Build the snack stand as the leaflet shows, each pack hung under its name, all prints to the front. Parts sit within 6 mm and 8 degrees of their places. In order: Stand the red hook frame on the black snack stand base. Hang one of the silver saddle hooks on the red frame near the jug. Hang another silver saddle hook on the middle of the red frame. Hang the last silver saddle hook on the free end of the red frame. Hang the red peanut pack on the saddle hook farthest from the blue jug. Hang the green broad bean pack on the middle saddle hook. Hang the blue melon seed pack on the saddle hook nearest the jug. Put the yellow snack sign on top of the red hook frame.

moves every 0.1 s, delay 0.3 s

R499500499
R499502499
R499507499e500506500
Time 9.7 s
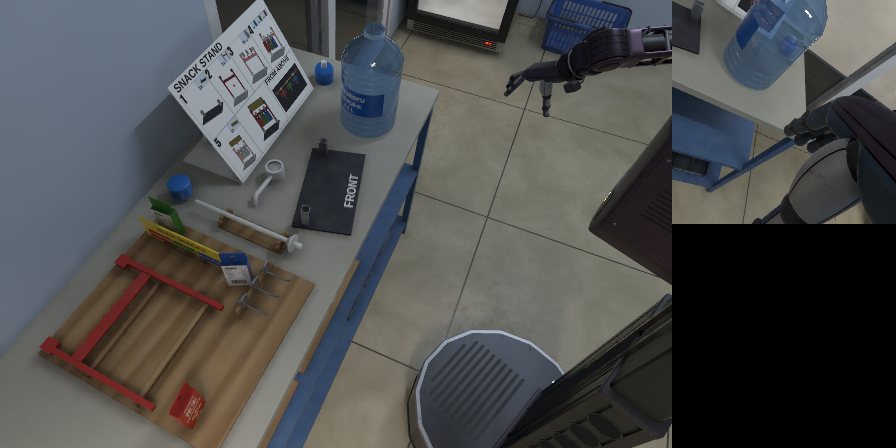C555 R609678456500600500430500572081t513490603i518589604m503590605r489590602l476588586e693626436

R499515499e500514500
R499522500e500520500
R499526500e500523499
R499523499e500522499
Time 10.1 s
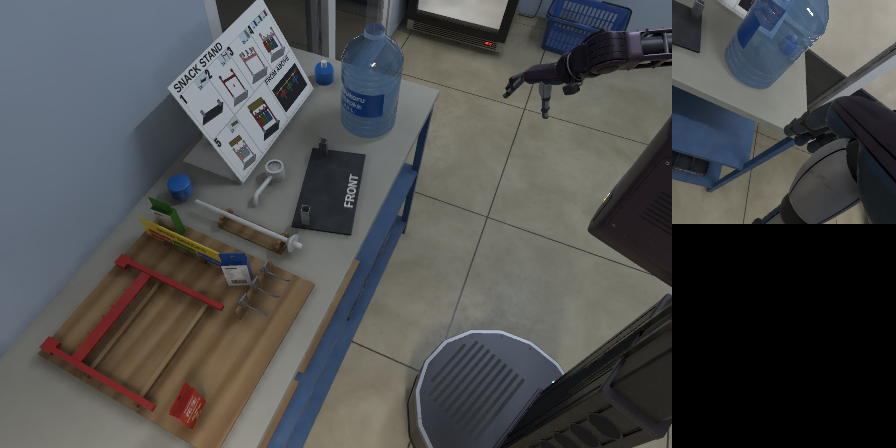C555 R609682456500600500430500572081t513490603i518589604m503590605r489590602l476588586e693629436

R499521499e500520500
R499519499e501519501
R499521500e501521500
R499522500e500521500
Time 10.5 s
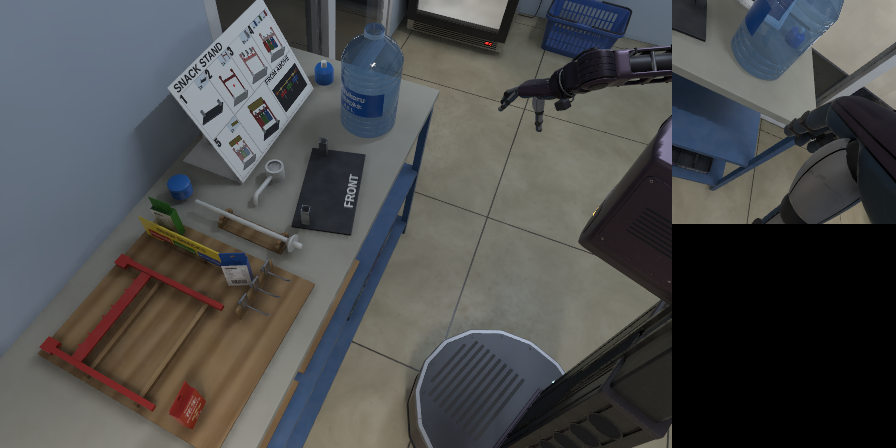C555 R609691456500600500430500572081t513490603i518589604m503590605r489590602l476588586e693639436

R499522499e500520500
R499520499e501519500
R499518499e501518500
R499517499e501517501
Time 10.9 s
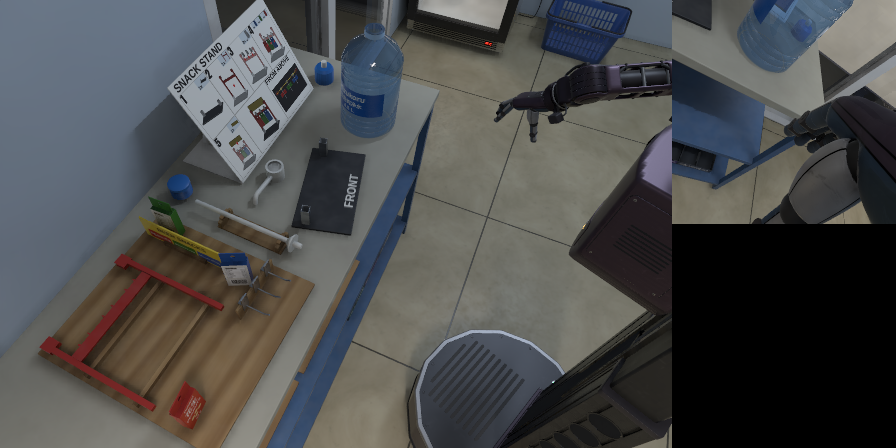C555 R609701456500600500430500572081t513490603i518589604m503590605r489590602l476588586e693648436

R499510499e501511501
hold
R499500500
hold
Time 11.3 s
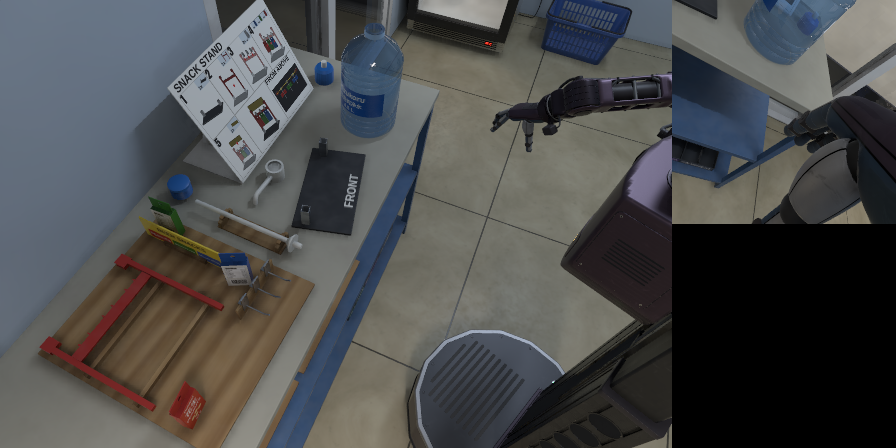C555 R609707456500600500430500572081t513490603i518589604m503590605r489590602l476588586e693655436

hold
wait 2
Rr500495501l500499500
Ri501500500m501500500r500472498l501485506
Ri502500500m502500500r501448478l504459500
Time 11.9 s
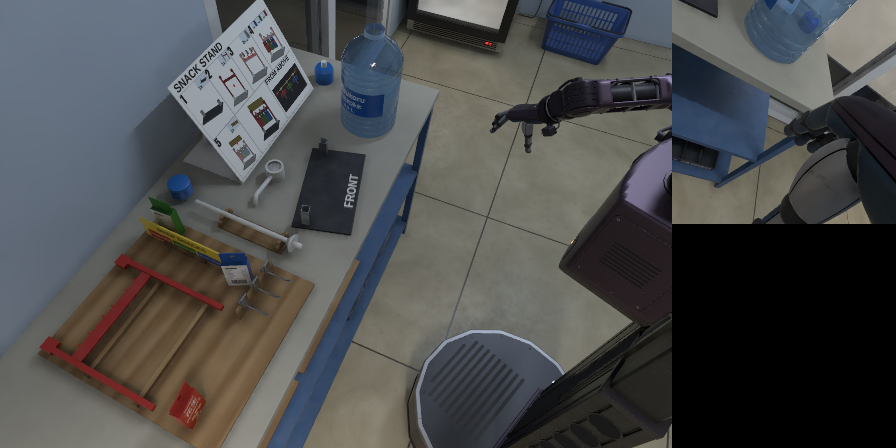C555 R609707456500600500430500572081t513490603i518589604m503590605r489590602l476588586e693655436

Rr502452460l506447479
Rr501473458l504462462
Rr501493476l501484465
Rr500499490l500500483
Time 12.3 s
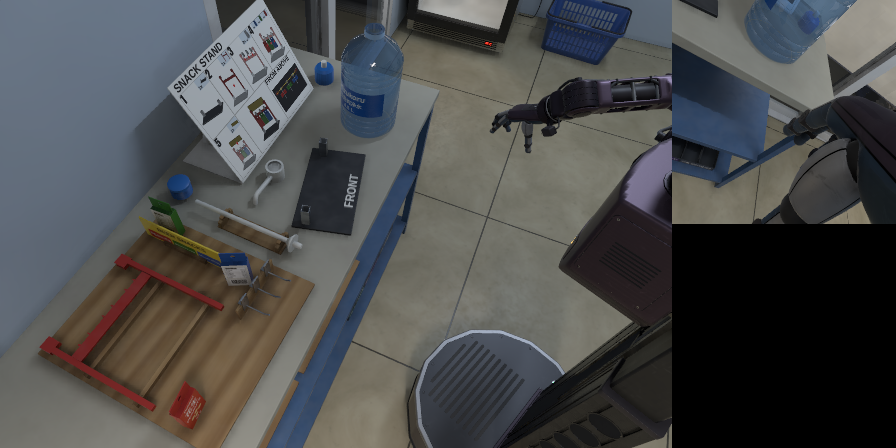C555 R609707456500600500430500572081t513490603i520589604m505590605r490536574l482539579e693655436

Rr500500496l501500495
Rr500500496l501500497
R500500500r501500498l500500498
R501500502500501499500r500500499
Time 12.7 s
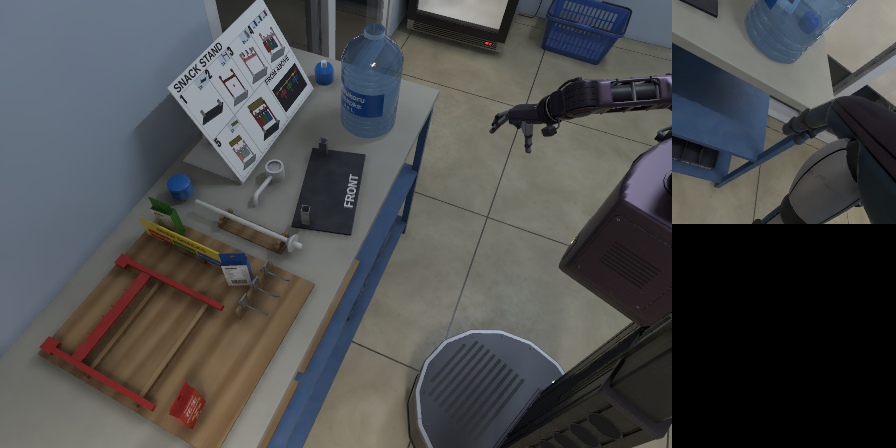C555 R609707456500600500430500572081t513489603i520589604m505590605r491534557l482533552e693655436

R502500506499502498500e499497502
R504500509499503497500e499494503
R506500511499504496500e498491504
R508499514499506495500e497489505
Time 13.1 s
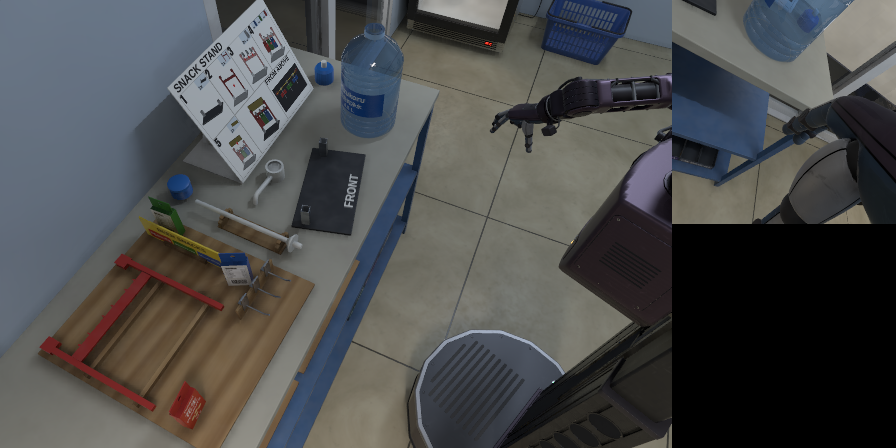C555 R610707458501600499431501572081t513489603i520589604m505590605r492534556l482533550e693655436

R511498517499507494500e496489505
R514497519499508494500e499489503
R517496521498510494500e501488502
R520495522498511494500e501485502
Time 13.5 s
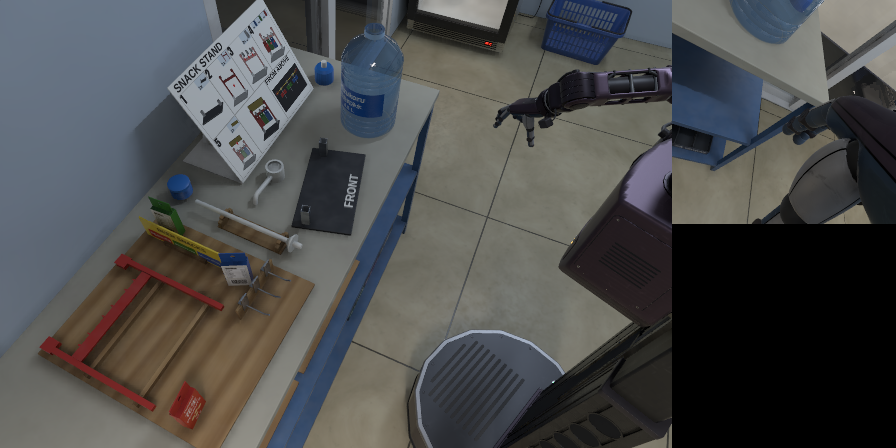C555 R614707463508600497437507577081t513489603i520589604m505590605r491534556l482533550e692651438

R524493523498512494500e501485501
R527491523497514494500e503486500
R530491522497515495500e506488497
R532490521496516496500e507489496
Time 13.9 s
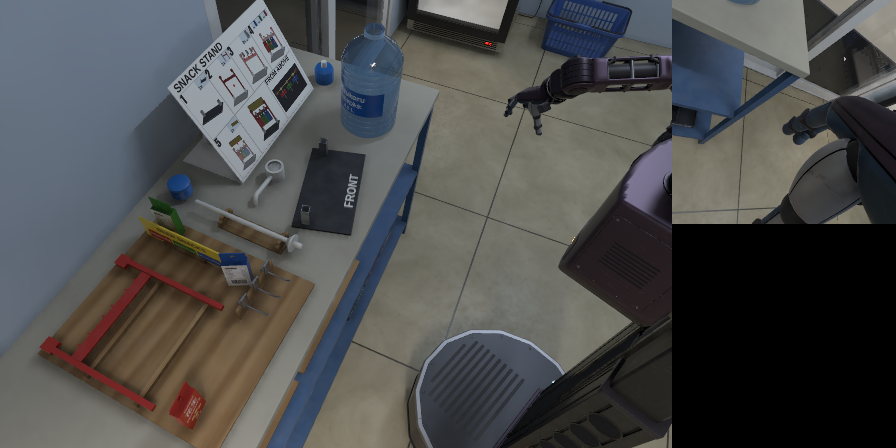C555 R622705473515599493451514586081t513489603i520589604m505590605r491534556l482533550e692646439

R534490518496517497500
R534491515495518499500
R534492513495518500500
R532493510494517500500e509492493
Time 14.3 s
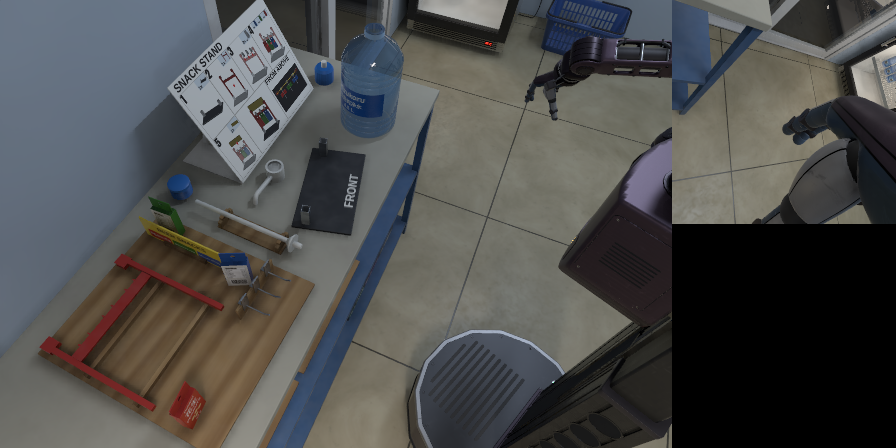C555 R636701481518597483472522594081t513489603i520589604m505590605r491534556l482533550e694641437

R530495506494516501500
R528497504494516503500
R525499501494515504500
R521500499494513504500e507498494
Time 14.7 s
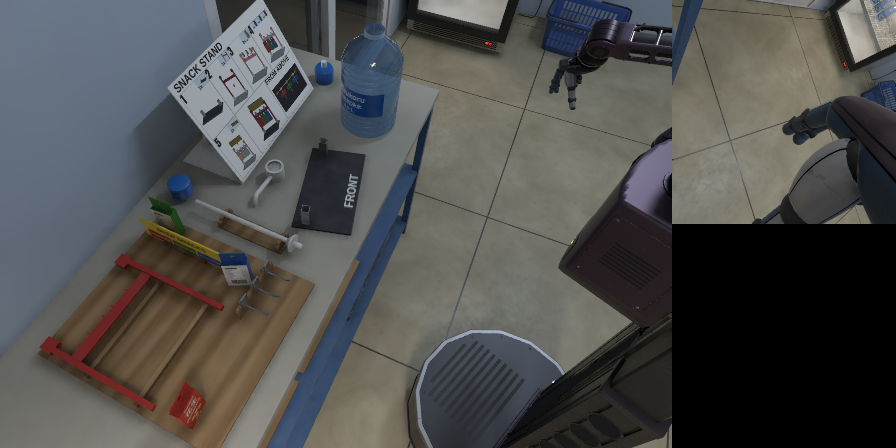C555 R649698486511595471496530595081t513489603i520589604m505590605r491534556l482533550e698637434

R517501498494511504500e507506495
R513502498494509504500
R510503498495508503500
R507503498496506502500
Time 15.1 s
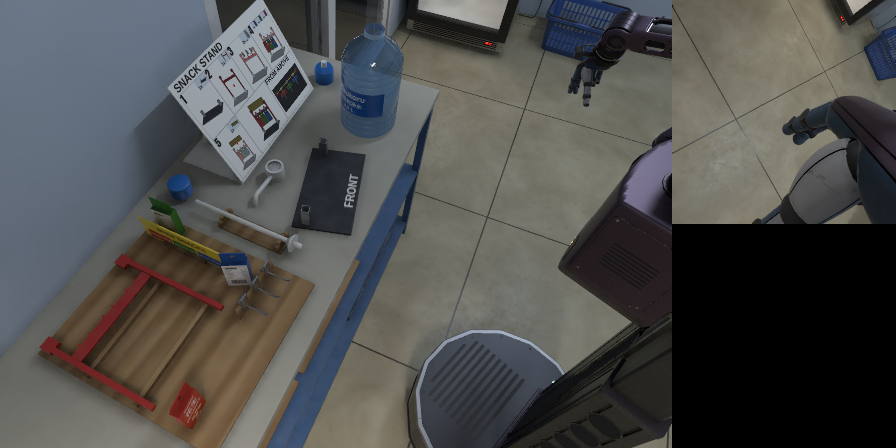C555 R658698486499592462512538592081t513489603i520589604m505590605r491534556l482533550e701635431

R505501498497505502500
R503501498e503505499
R501500499499501501500
hold
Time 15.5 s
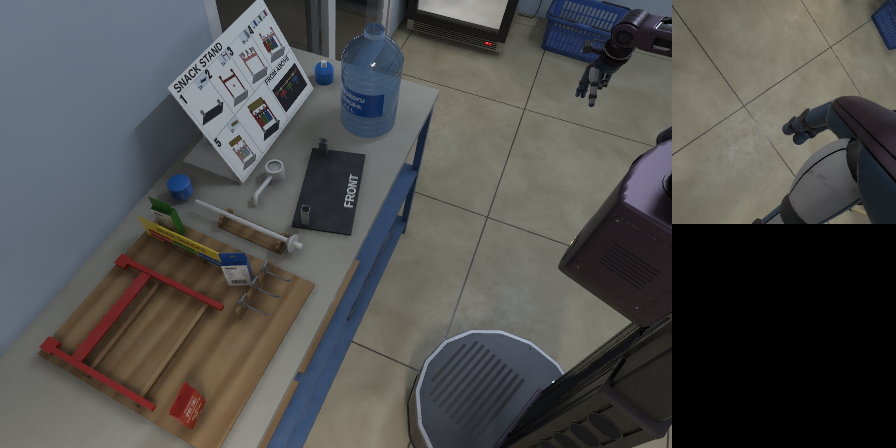C555 R661699485492589456518545588081t513489603i520589604m505590605r491534556l482533550e702636430

hold
R499500499
hold
hold
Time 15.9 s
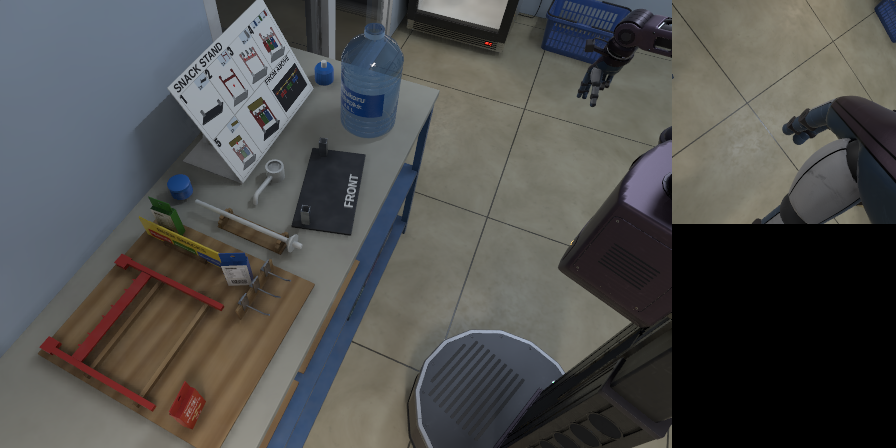C555 R662700485490589455519546587081t513489603i520589604m505590605r491534556l482533550e702637430

R499499499
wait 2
R499500499
B501502504
B504509513
B508518526
B511526538
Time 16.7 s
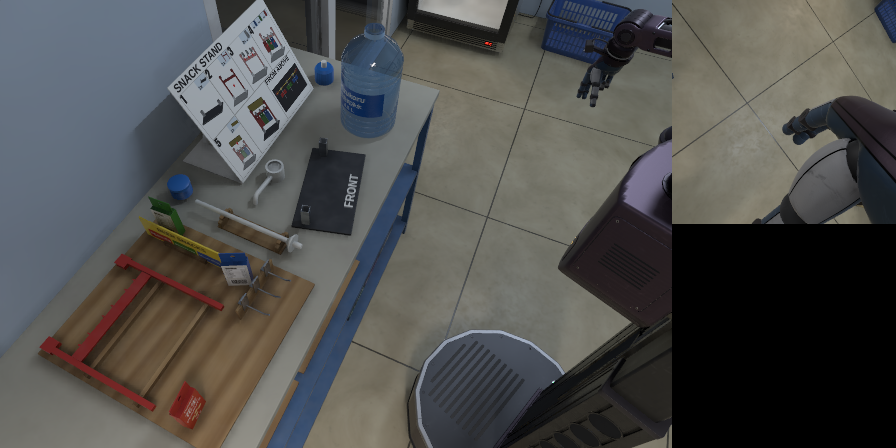C555 R660700485491589455518546587081t513489603i520589604m505590605r491534556l482533550e701637430

B514534550
B517541560
B519547568
B520551574
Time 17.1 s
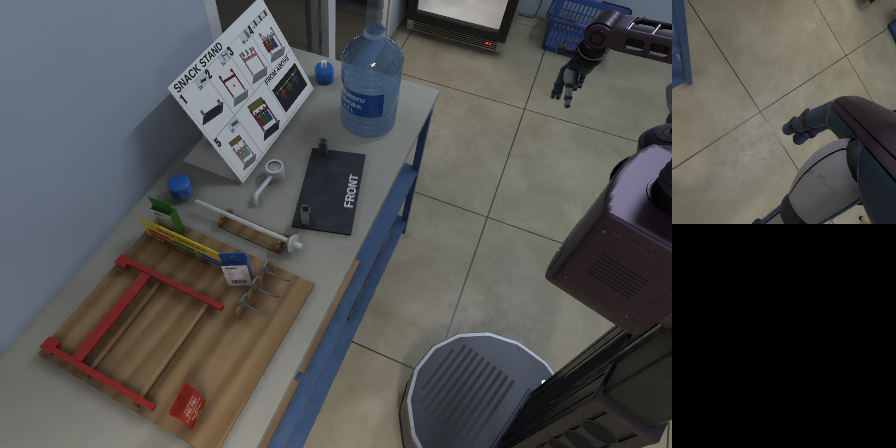C555 R635700483495589455509546589081t513489603i520589604m505590605r491534556l482533550e681637433

B520552576
B520553578
B520553578
B519549572
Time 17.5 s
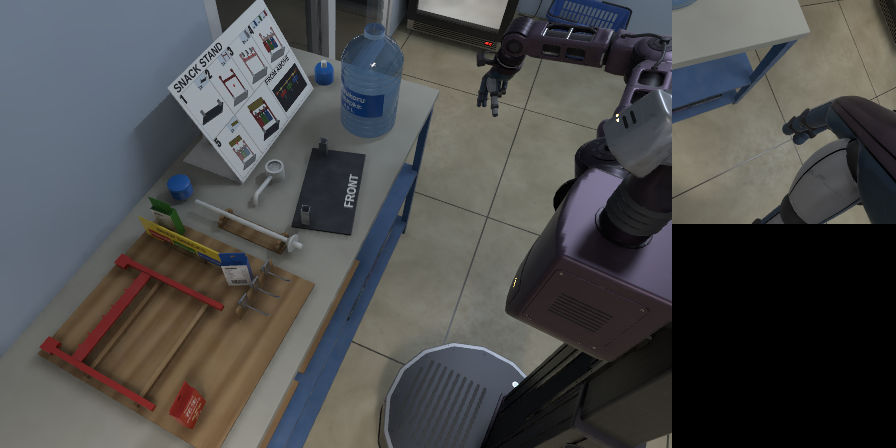C555 R584700472505589455491546588081t513489603i520589604m505590605r491534556l482533550e640637433

B518545566
B516540558
B514533548
B511525537
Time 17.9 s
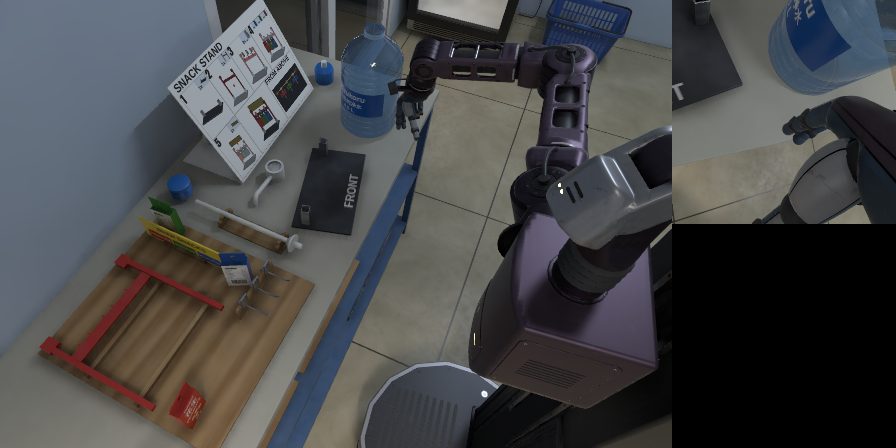C555 R531700447516589457470546584081t513489603i520589604m505590605r491534556l482533550e598637424

B507516524
B503507511
B504503508
B511505516
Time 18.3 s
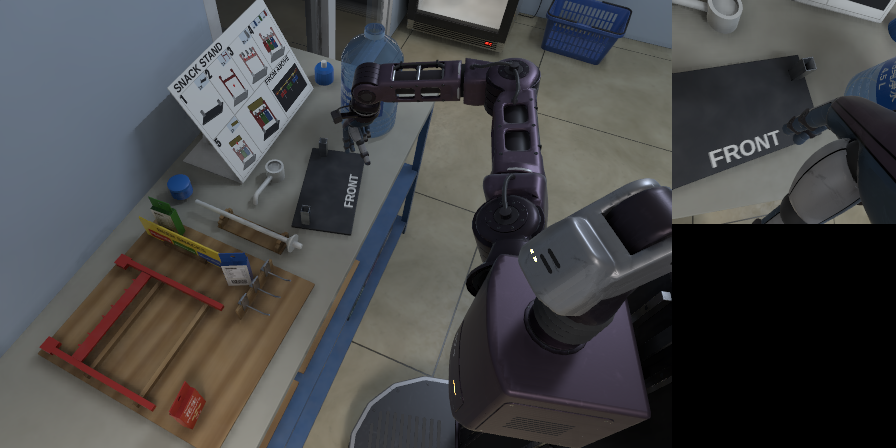C555 R512700434520589459462546581081t513489603i520589604m505590605r491534556l482533550e577637415

B520510529
B528515542
B534519554
B540523563
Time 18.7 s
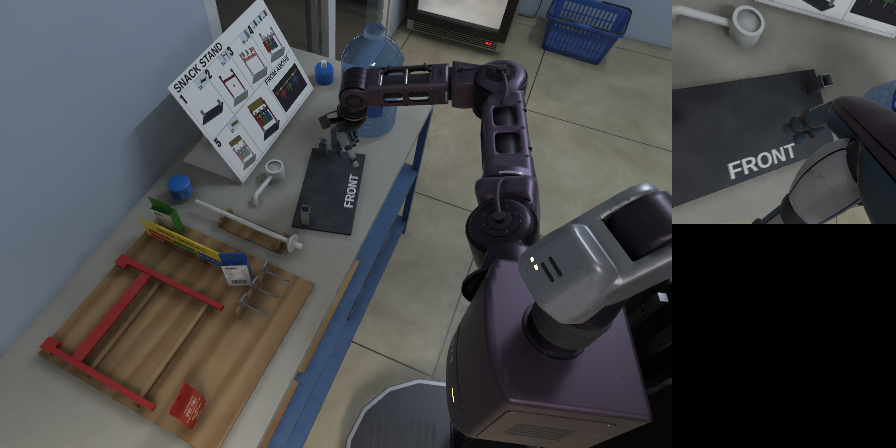C555 R502700430521589459458546579081t513489603i520589604m505590605r491534556l482533550e567637413

B545526570
B548529576
B549530579
B549530578
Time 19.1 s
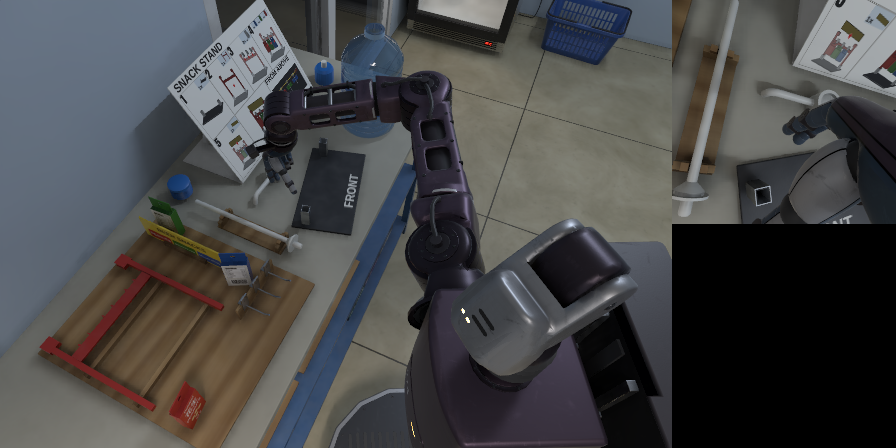C555 R456700403529589465443546568081t513489603i520589604m505590605r491534556l482533550e529637403

B548528576
B545526571
B541524565
B535520555
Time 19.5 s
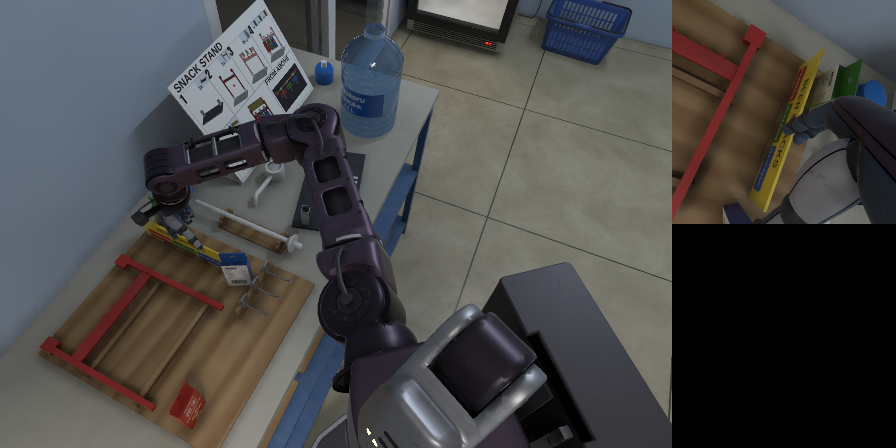C555 R417700368536589472431546556081t513489603i520589604m505590605r491534556l482533550e484637379

B529516545
B521512533
B513507520
hold
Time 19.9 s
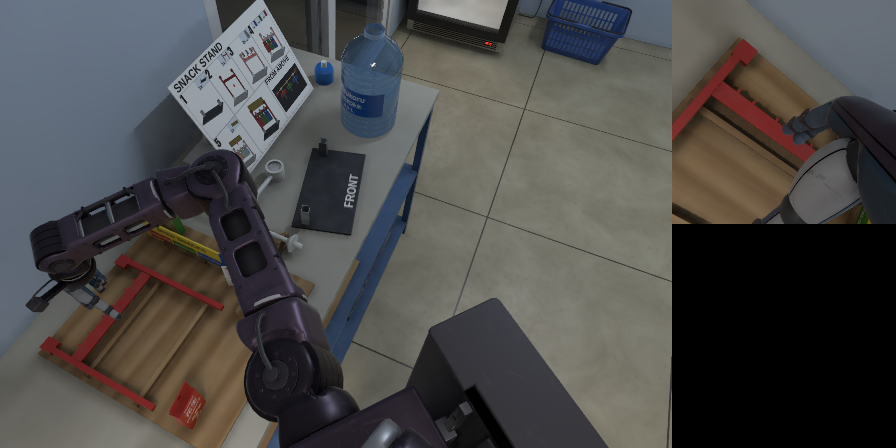C555 R389700330540589479422546542081t513489603i520589604m505590605r491534556l482533550e455637356

hold
hold
hold
hold
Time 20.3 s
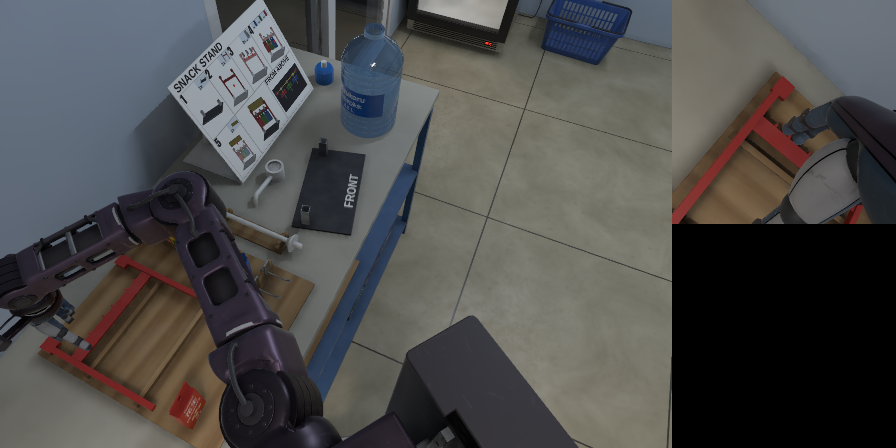C555 R386700326541589479421546540081t513489603i520589604m505590605r491534556l482533550e450637350

hold
hold
hold
R498505511t500508501i500490501m500492500
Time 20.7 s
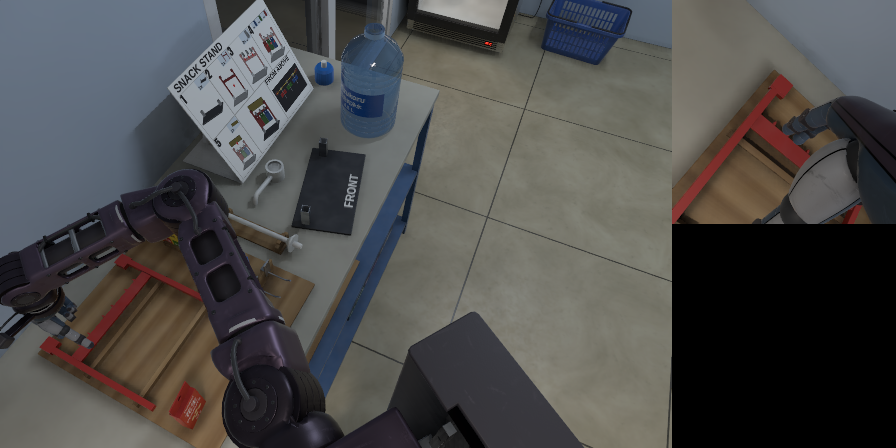C555 R386700326541589479421546540081t513489603i520589604m505590605r491534556l482533550e450637351

R495512523t500512501i500485501m500488500
R491519535t500513501i500487501m500488500
R489523543500499501500t500512500i500489500m500488500
R489526546t500512500i500489500m500488500
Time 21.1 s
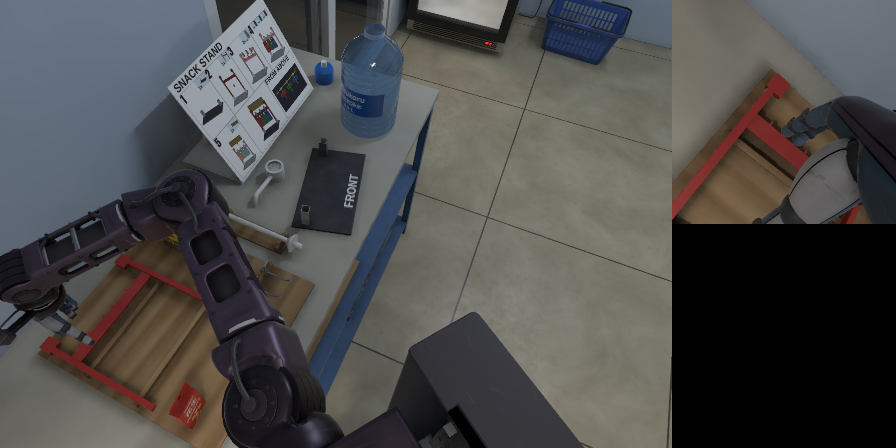C555 R385702330541589479421546540073t513496604i520580606m505583605r491534556l482533550e450637351

R490527543t500513500i500490500m500488500
R493527532t500508500m500491500
R495527520t500510499i500496499m500496499r500500499l501500499
R498524509t500502500i500496500m500496500r501500500l501500500
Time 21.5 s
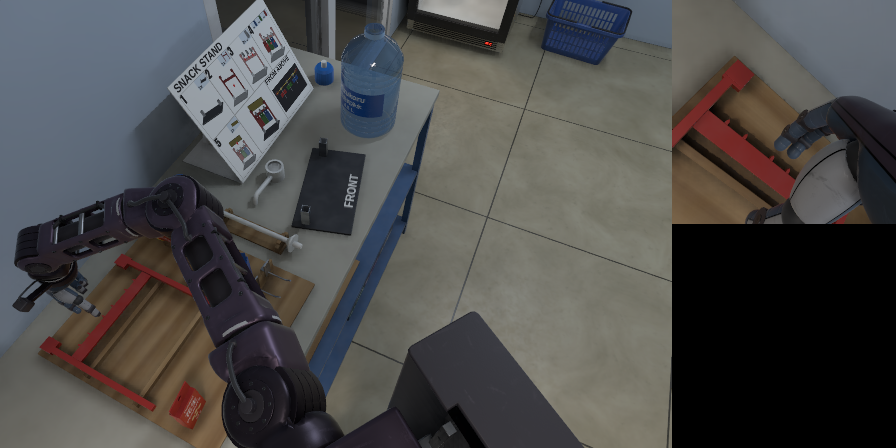C555 R381712348541589479420546539044t513511605i520566606m505568605r491534556l482533550e446640348

R500518502t500503500m500497500
R500510499t501510498i500493499m500493499r500500499l500500499
Rt500501500i500499500m500499500r499500500l500500499
R501500499i500501500l500499500
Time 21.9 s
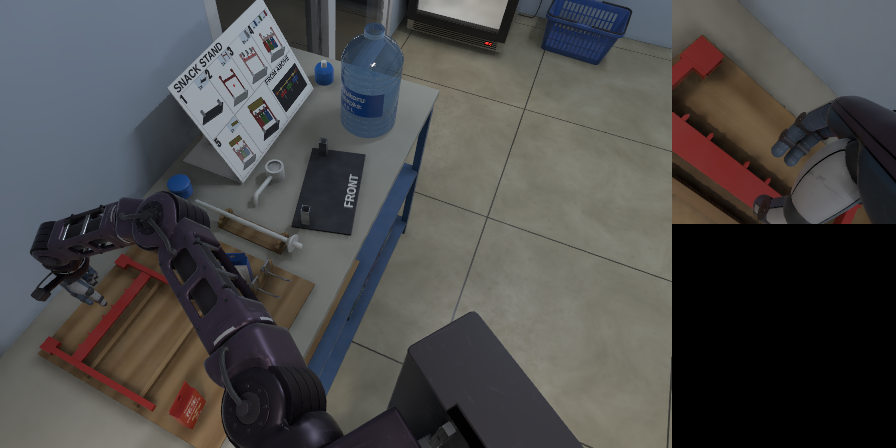C555 R379723354540589479420545539031t513517604i520561606m505562605r492534555l482533550e441644345

Rm500502501r500500501l500500501
hold
hold
hold
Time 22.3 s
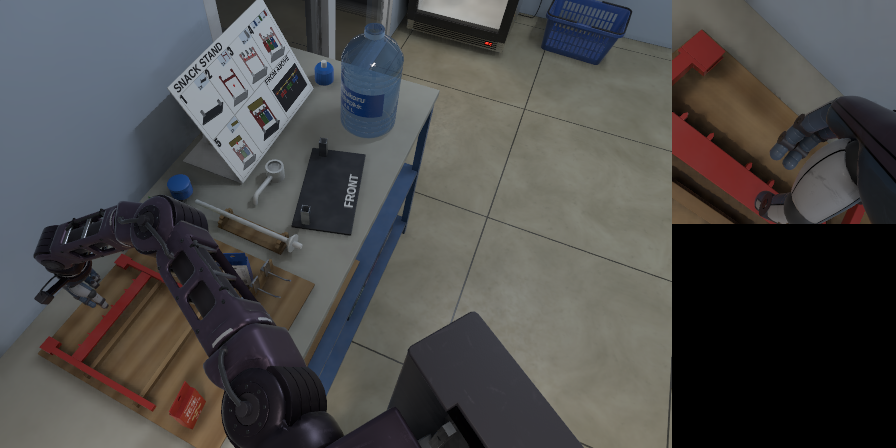C555 R379723354540589480420545540030t513518604i520560605m505561605r492534556l482533550e441644345

R500498499
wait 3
R502502498
R503506497501499500500
R505509497
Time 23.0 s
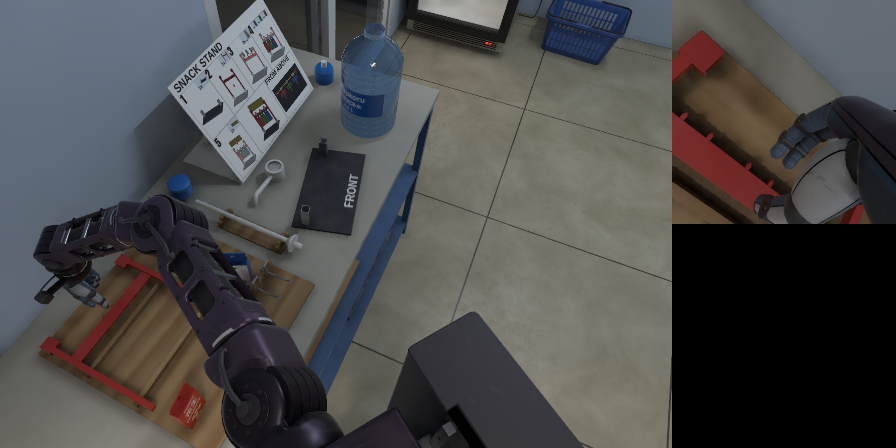C555 R379723354540589479420545540030t513518604i520560605m505561605r492534556l482533550e441644345

R505510497
R506510497
R505509496
R505509497
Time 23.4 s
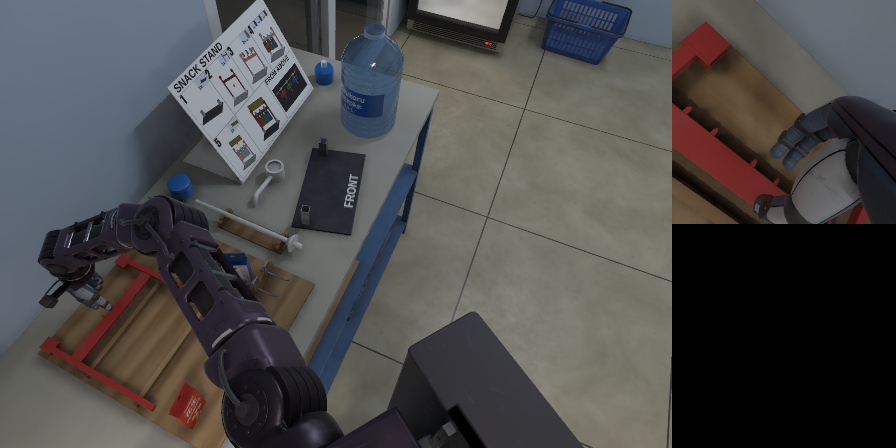C555 R381727353540589481420545539030t513518604i520560605m505561605r492534556l482533550e441645345

R505508497
R504507497
R503505497
hold
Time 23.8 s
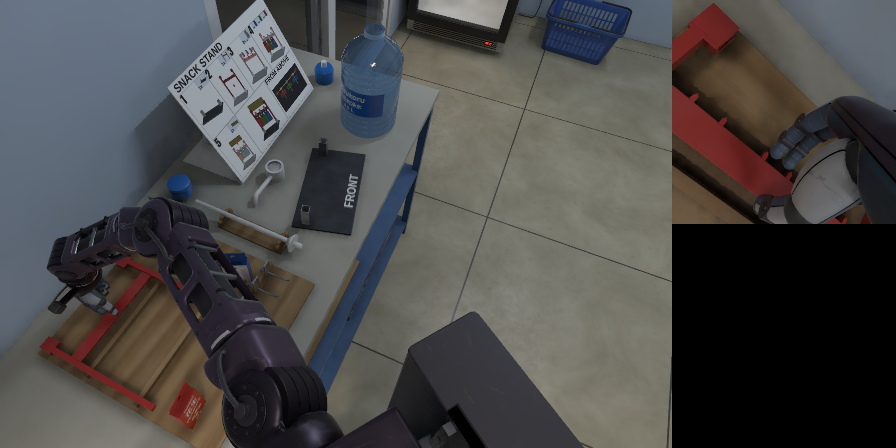C555 R382731352540589481420545539030t513518604i520560605m505561605r492534556l482533550e441645345

hold
hold
Rt500505500i500495500m500495500
hold
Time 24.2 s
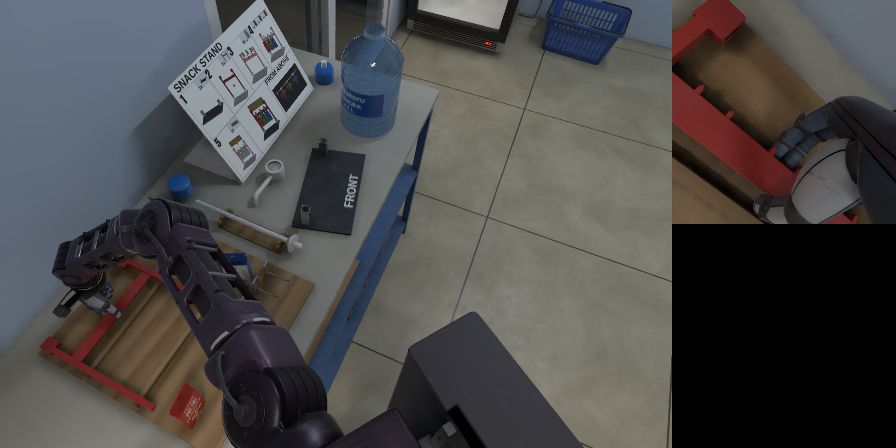C555 R383732352540589481420545539030t513518604i520560605m505561605r492534556l482533550e441646345

R501500499t500505500i500495500m500494500
Rt500504500i501500500m500494500
Rt500504500i500501500m500499500
Rt500503499i500497499m500497498
Rt501513496i499491498m500492496r500500498l500500498
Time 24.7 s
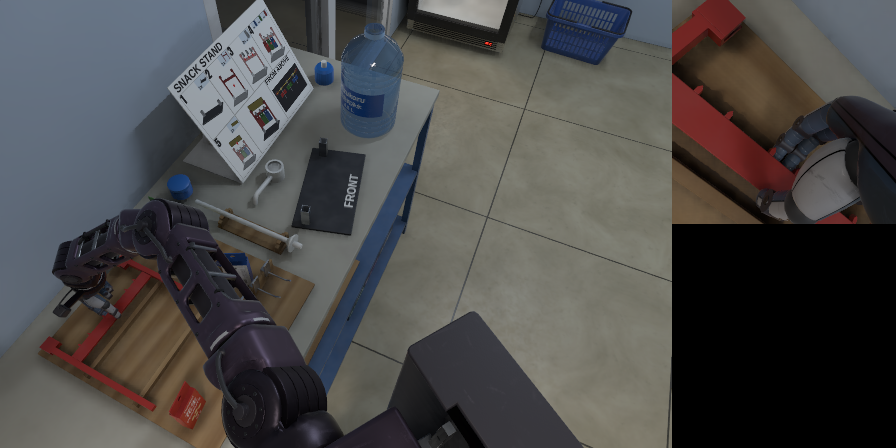C555 R383732352540589481420545539020t513523605i520557606m505555606r492534556l482533550e441646345

Rt502521492i498486496m499487494
Rt503523490i498486495m499487494r500500497l501500498
R500498499500500500500i498487496m499487494l501501498
R501495499r500500498
R501491499r500500498l500500498
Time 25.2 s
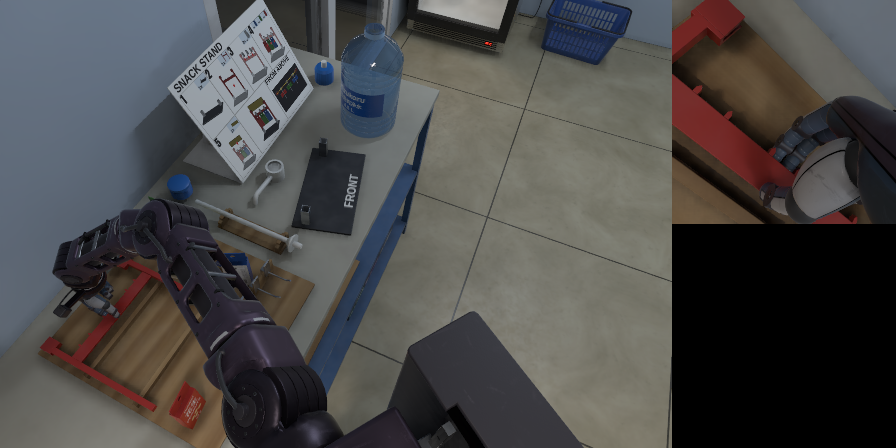C555 R383732352541589480420545539014t513528603i519554605m505554605r492533554l482533549e441646345

R502485498r500500498l500500498
R502479498t502521491i499486495m500487494r500500498
R503475498
R505473497501500501500m500489495r500500498l500500498
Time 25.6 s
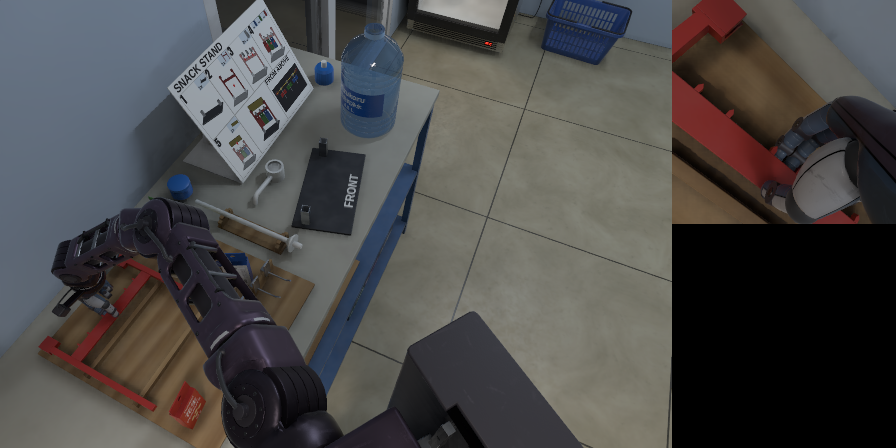C555 R383730352541589480420546539011t513530603i519554605m505553605r492533552l482534547e442644346

R507471496501500502500
R509469495501500502500
R511468494501500503500t502518492i498490497r500501499l500501499
R512468493501500503500e523489510
